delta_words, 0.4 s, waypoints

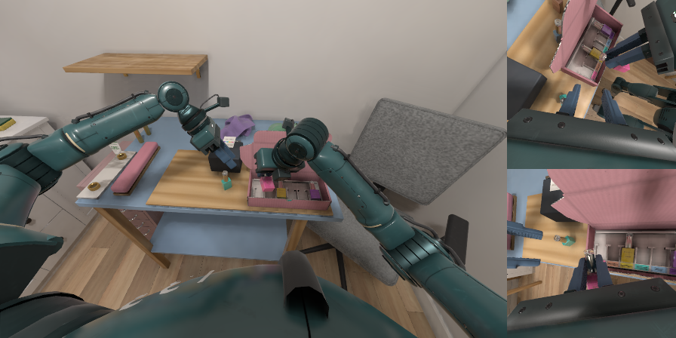R 32 363 353, -31 85 42, 95 23 23, 17. L -65 334 379, 55 83 -7, 15 -19 -97, 40. Base. Camera 511, 0 70 71, 100 0 0

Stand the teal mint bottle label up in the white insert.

R left 11 down 63 away 53 tipnear 8 cw 18 tipright 15 close 8 L left 33 down 32 away 34 tipaway 8 ccw 10 tipleft 13 B500500500
